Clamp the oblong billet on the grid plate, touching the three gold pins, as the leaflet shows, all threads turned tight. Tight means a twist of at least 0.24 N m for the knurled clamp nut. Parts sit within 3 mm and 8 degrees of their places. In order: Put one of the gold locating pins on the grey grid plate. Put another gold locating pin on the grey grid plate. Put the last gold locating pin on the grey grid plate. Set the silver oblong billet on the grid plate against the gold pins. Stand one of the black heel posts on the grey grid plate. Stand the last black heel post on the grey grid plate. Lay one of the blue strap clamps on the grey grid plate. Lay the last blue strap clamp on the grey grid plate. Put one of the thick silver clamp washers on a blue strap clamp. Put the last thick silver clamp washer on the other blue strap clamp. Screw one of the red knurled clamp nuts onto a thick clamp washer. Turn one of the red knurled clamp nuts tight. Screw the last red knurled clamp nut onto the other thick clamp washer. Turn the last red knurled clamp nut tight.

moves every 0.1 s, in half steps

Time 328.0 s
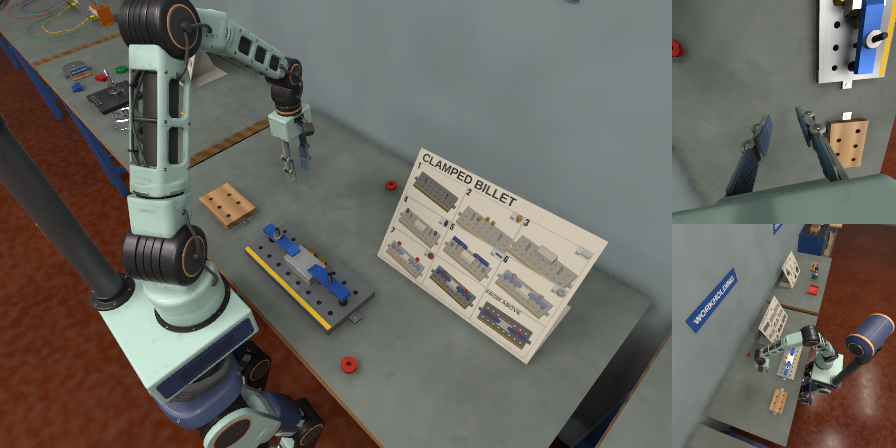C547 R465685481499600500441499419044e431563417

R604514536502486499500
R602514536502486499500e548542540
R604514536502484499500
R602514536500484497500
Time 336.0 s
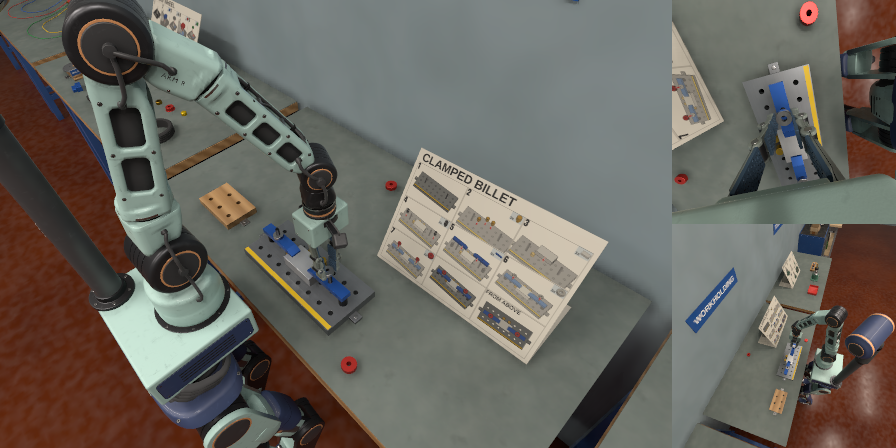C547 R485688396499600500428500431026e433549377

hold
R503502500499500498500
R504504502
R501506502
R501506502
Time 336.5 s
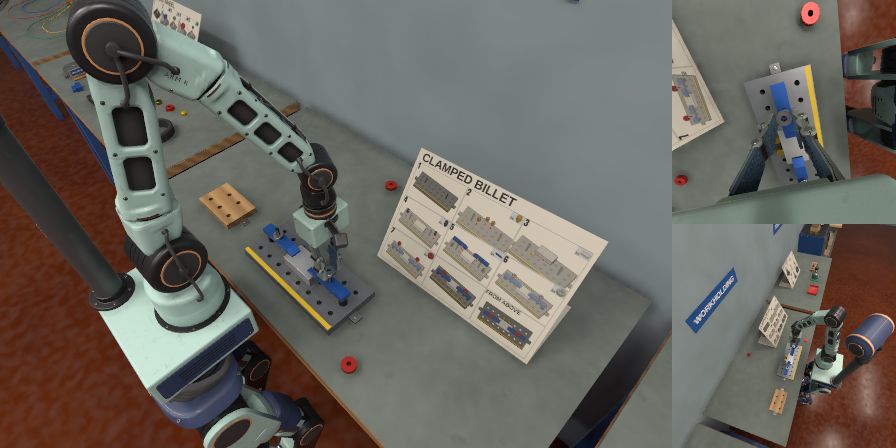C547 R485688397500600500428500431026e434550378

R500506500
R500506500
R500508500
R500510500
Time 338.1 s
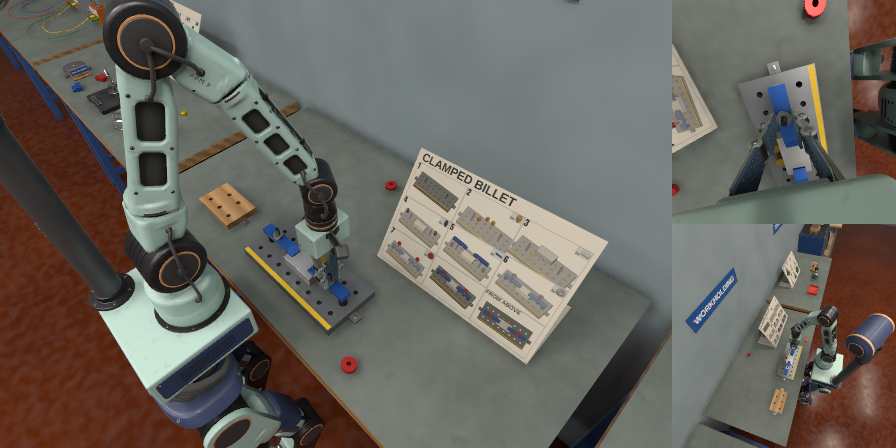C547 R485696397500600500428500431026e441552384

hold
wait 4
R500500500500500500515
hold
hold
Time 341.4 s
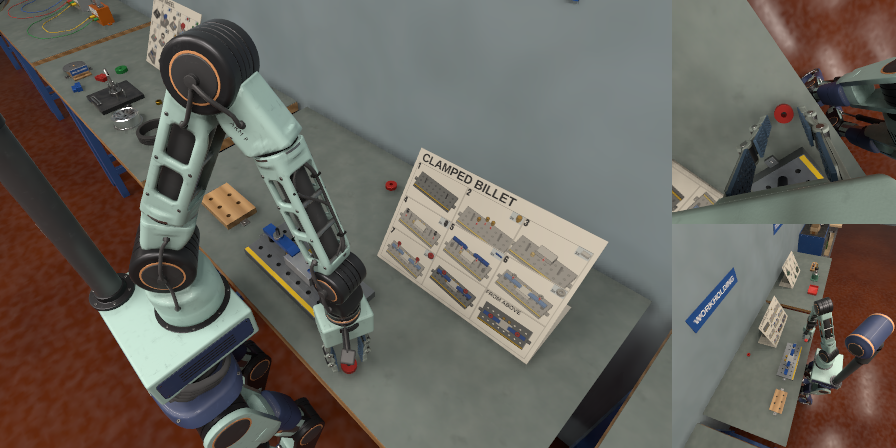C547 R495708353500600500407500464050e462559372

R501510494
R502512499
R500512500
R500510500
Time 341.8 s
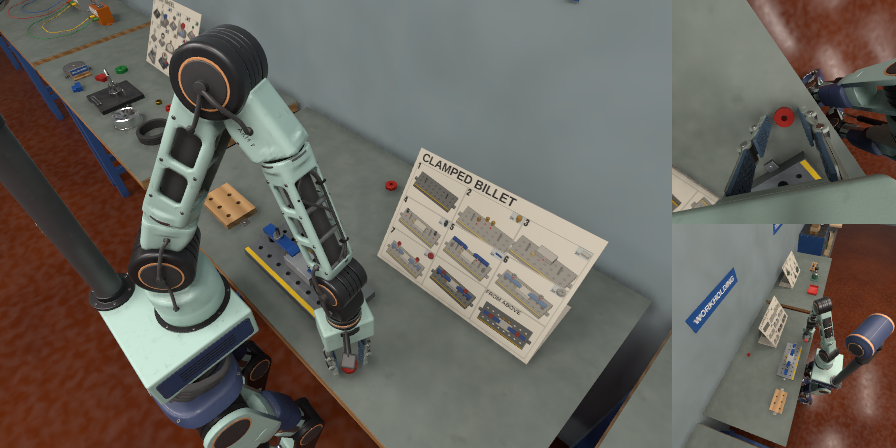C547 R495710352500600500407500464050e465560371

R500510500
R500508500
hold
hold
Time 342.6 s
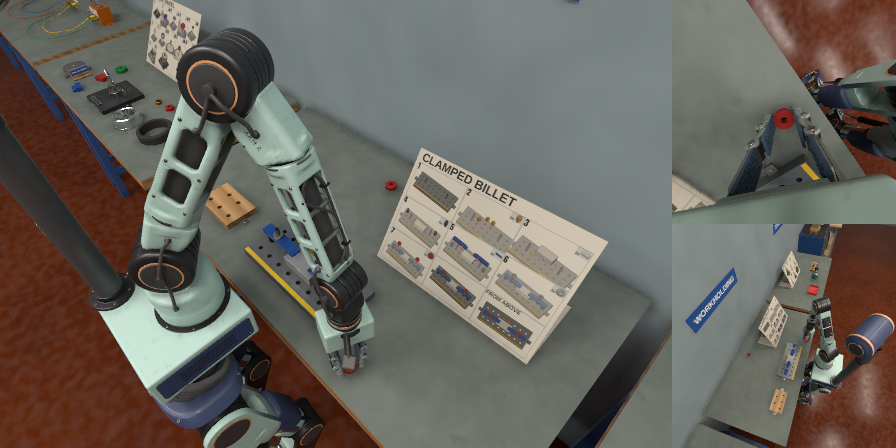C547 R495712352500600500407500464032e466561371

hold
hold
hold
hold
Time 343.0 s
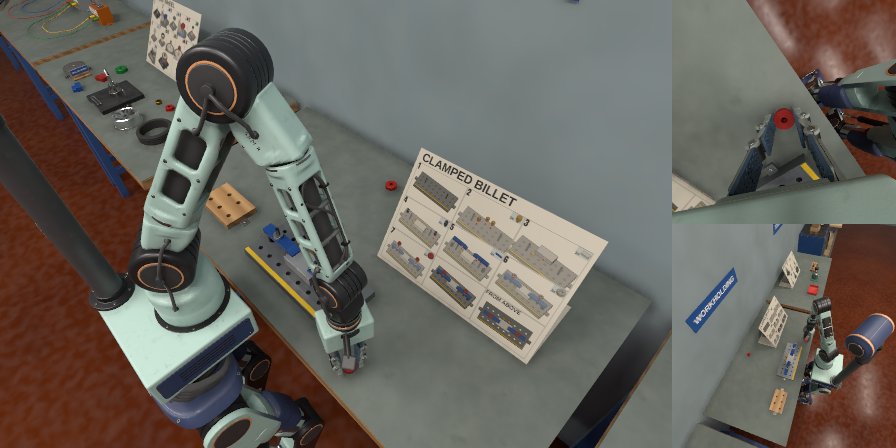C547 R495712352500600500407500464032e466561371

R500484503
R499468508
R494456526500492500500
R490450549500480500500
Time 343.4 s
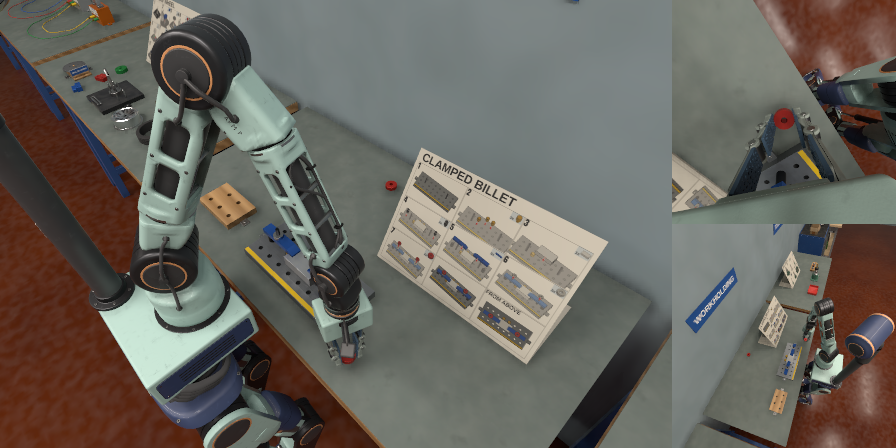C547 R494704356500600500408500460032e460558373

R484446568500468500500
R481446580500458500500
R482448584501454502500
R482450584501454502500
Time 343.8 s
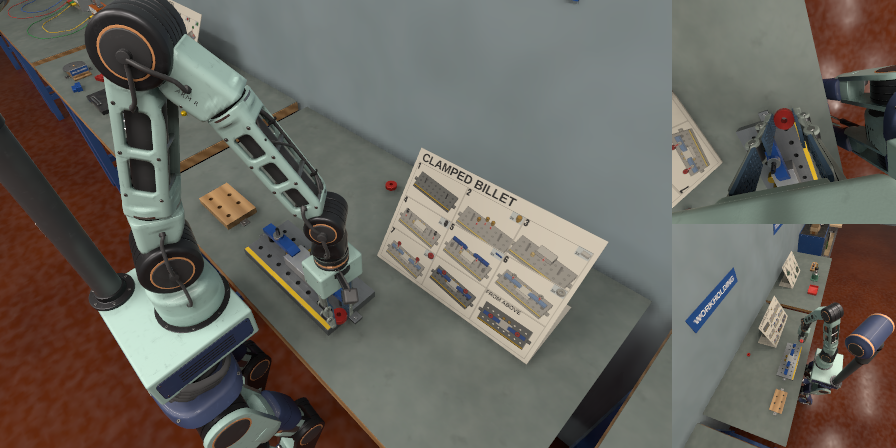C547 R490693373501600500425500434032e442551376

R483452586501454502500
R481456587501456502500
R482468582501460502500
R482482572501464502500
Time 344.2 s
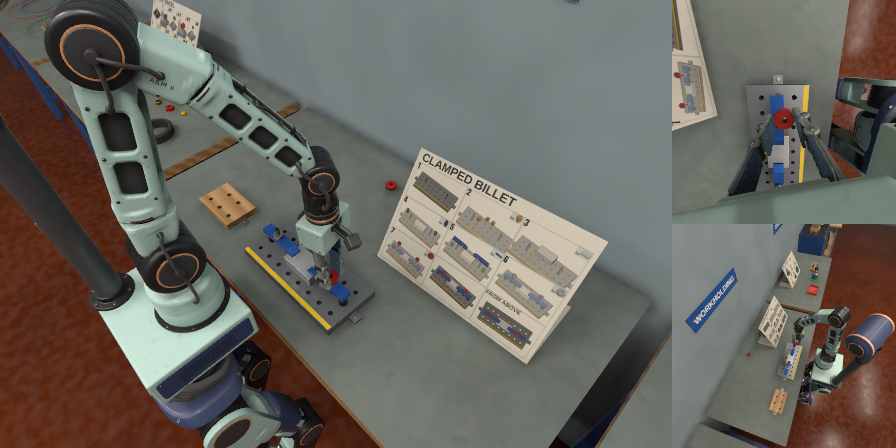C547 R486684391501600499450499413032e431549374

R489504550501474502500
R495518528503484500500
R500516510
hold
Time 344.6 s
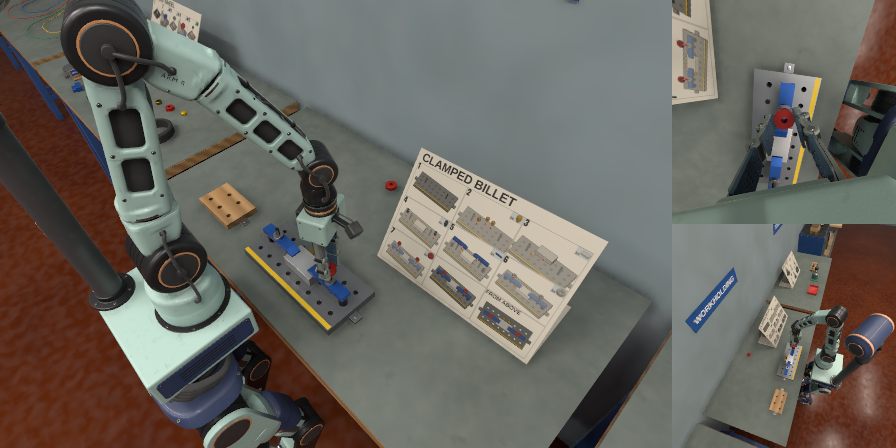C547 R485687397500600500459500409032e433549376

hold
R500500500
hold
R500502500
R500504500
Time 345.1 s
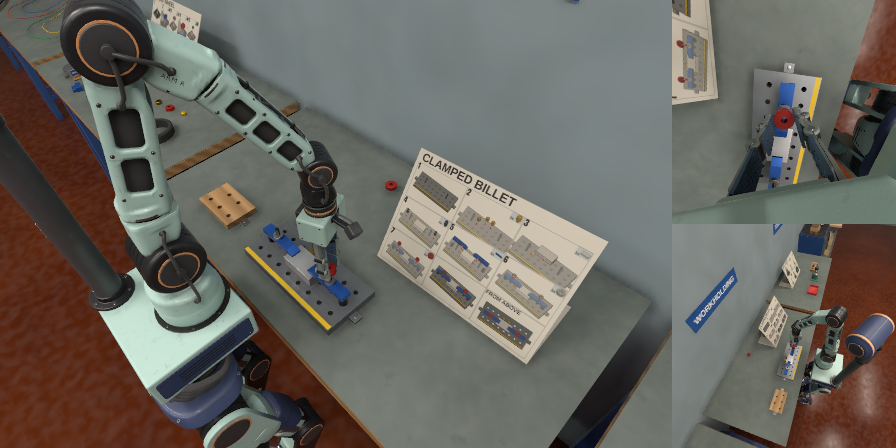C547 R485687397500600500459500409032e433549376

R500506500
R500506500
R500506500
R500508500
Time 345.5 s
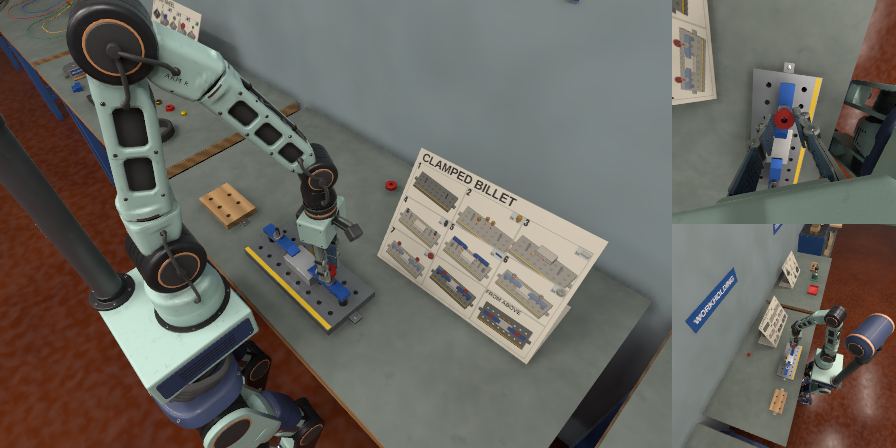C547 R485688397500600500459500409032e434550377

R500510500
R500510500
R500510500
R500512500
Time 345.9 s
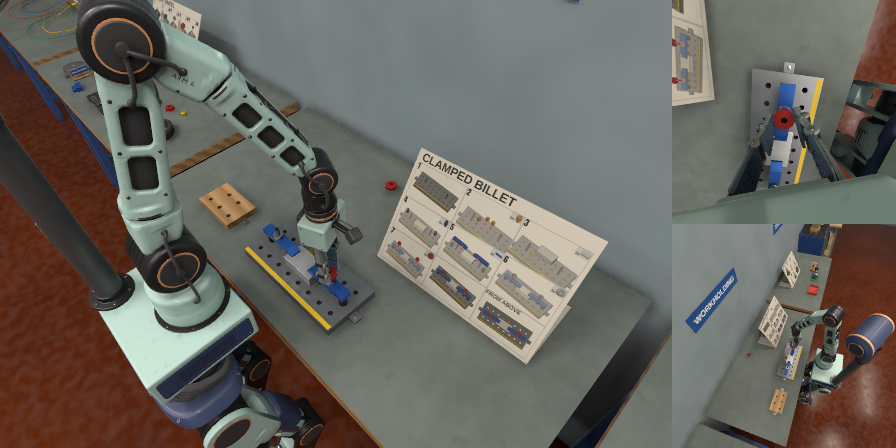C547 R485691397500600500459500409032e436550379

R500512500
R500510500
R500500500
hold
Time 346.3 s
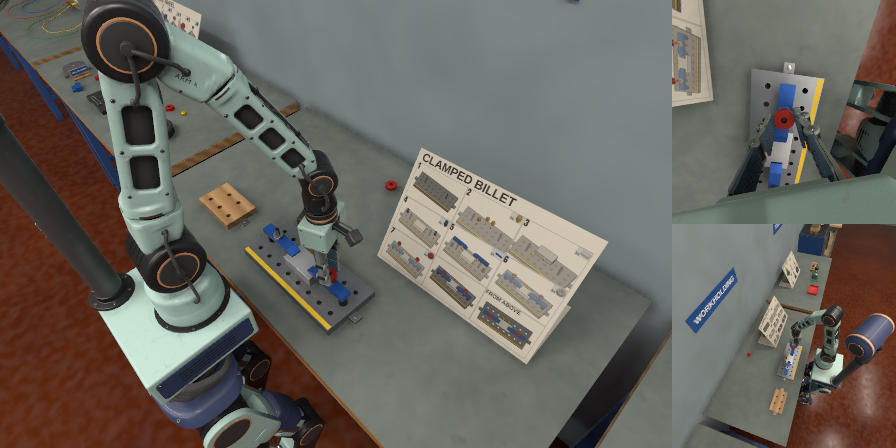C547 R485692397500600500459500409032e437550379

hold
hold
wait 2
R498500501500544500500
R498500501500590500500
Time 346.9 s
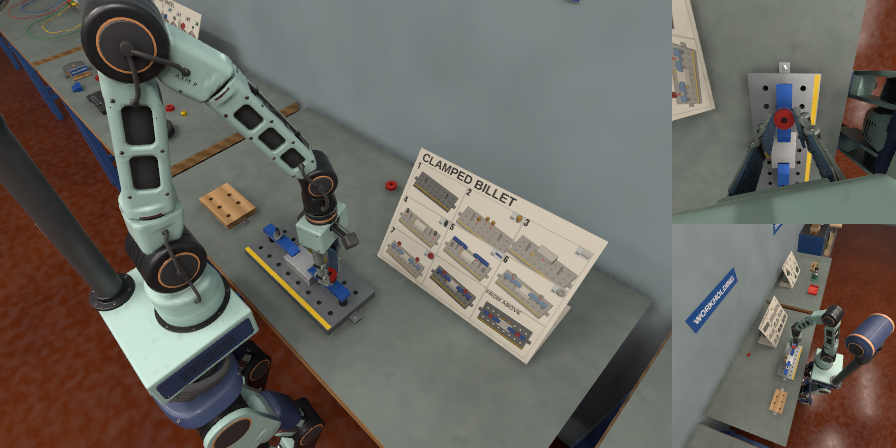C547 R485692396500600500439500420032e437550380

R498500501500606500500
R498500501500606500500
R498500501500608500500
R501500502500606500500
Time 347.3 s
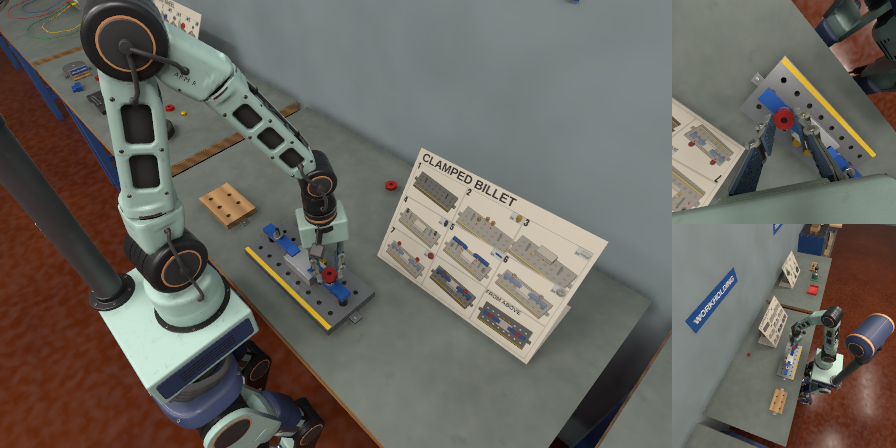C547 R485692396500600500401500488032e436550381

R501500502500606500500
R501500502500606500500
R501500502500608500500
R501500502499608498500
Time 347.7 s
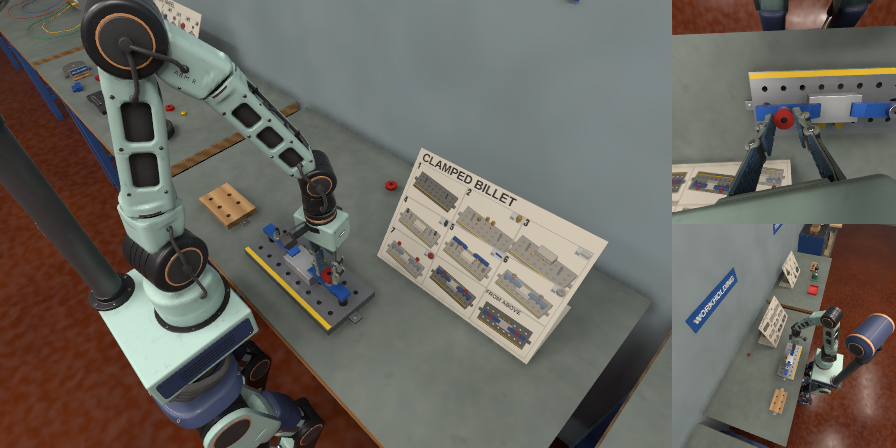C547 R485692396500600500423500564032e436551382

R501500502499608498500
R501500502500608500500
R501500502500606497500
R501500502500606497500e490502514
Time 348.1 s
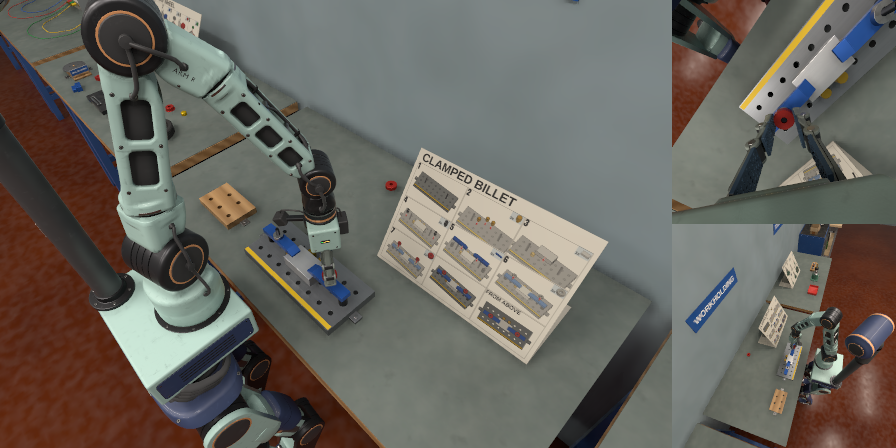C547 R485692397500600500492500600032e435551384

R503500500500608500500
R503500500500608500500
R503500500500606497500
R502500499499608498500
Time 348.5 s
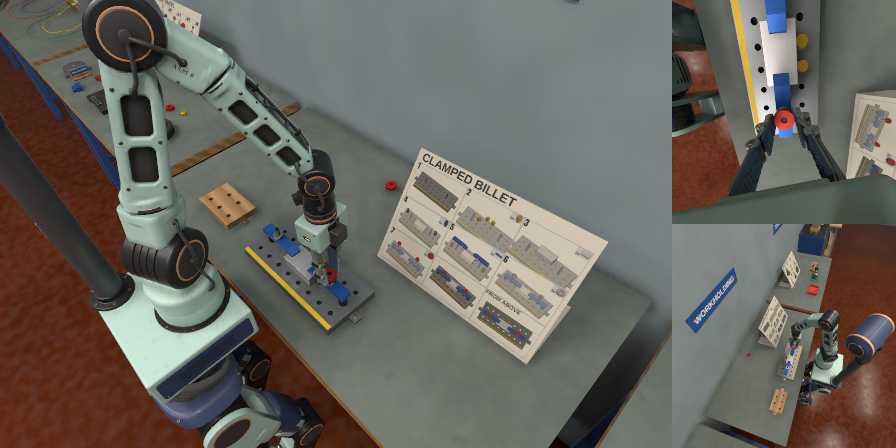C547 R485692397500600500567500574032e434551387

R502500499499606498500
R502500499499606498500
R502500499499608498500
R502500499499608498500
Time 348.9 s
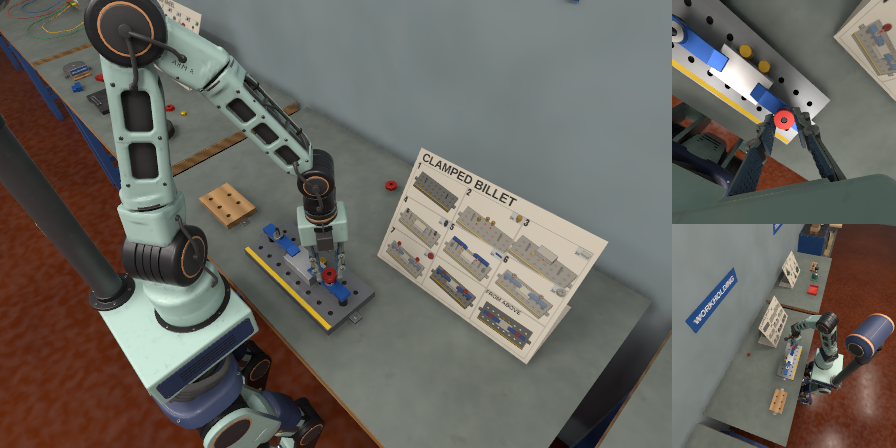C547 R485692397500600500600500503032e432552392

R502500499499606498500
R502500499499606498500e482510540
R502500499499608498500
R502498499499598498500
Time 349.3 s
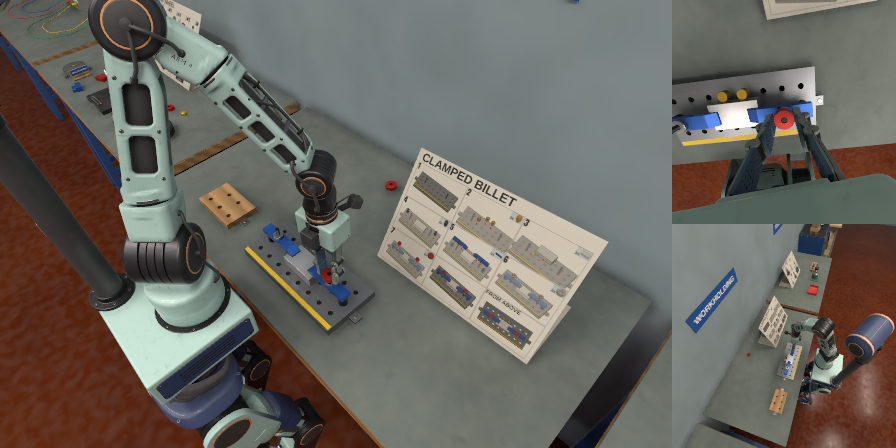C547 R485692397500600500571500430032e430554399

R500498500499562498500
R500498500499520498500
hold
R500498500499500498500
R500500500500500500500
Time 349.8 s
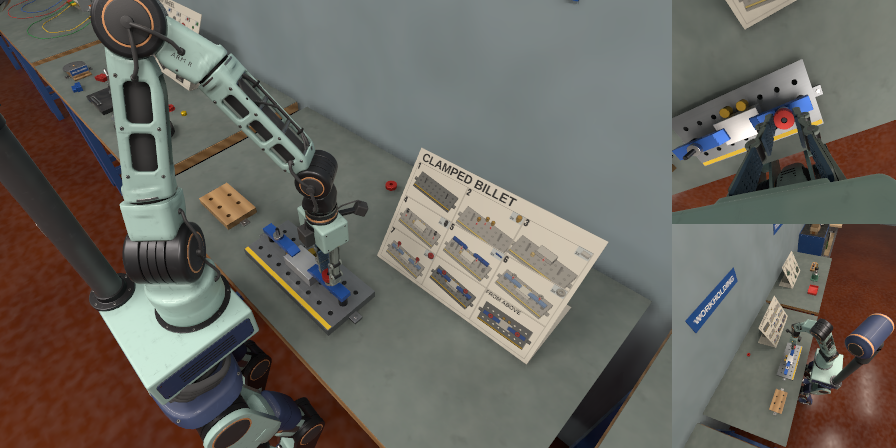C547 R485692397500600500558500418032e428556403

hold
hold
hold
R500500500500500500511
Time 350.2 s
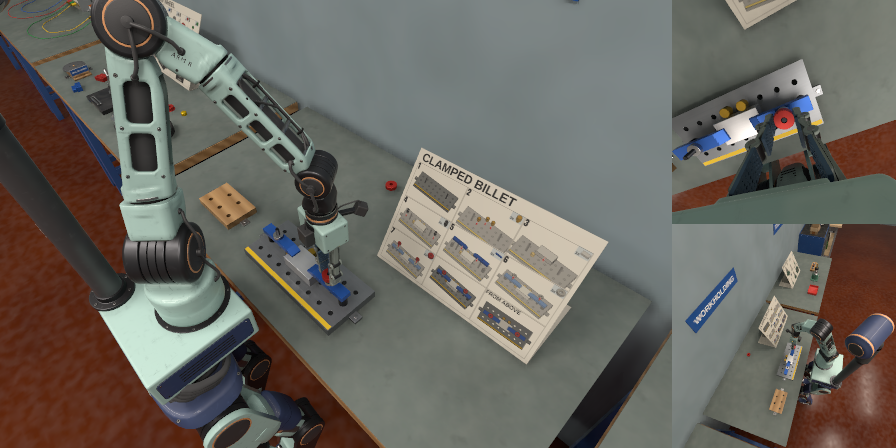C547 R485692397500600500558500418032e429556403

hold
hold
hold
R500500500500496500500
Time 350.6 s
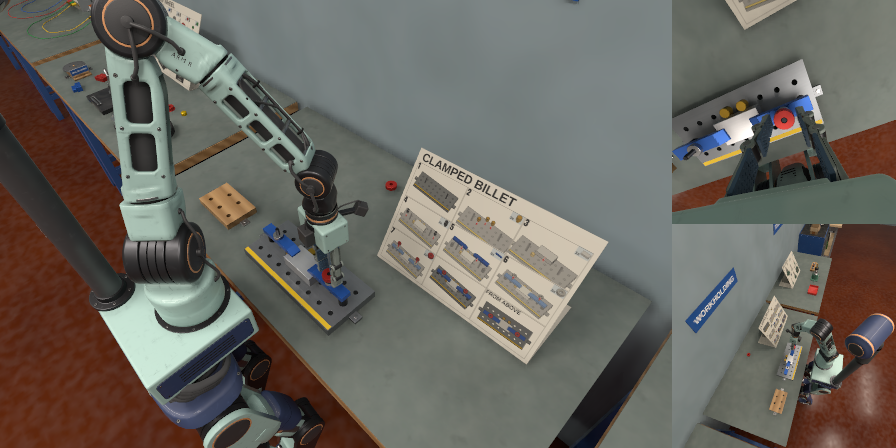C547 R485692397500600500558500419043e429556403

R500500500499464498500
R500500500499422498500
R497500500500400500500
R499498498500396500500
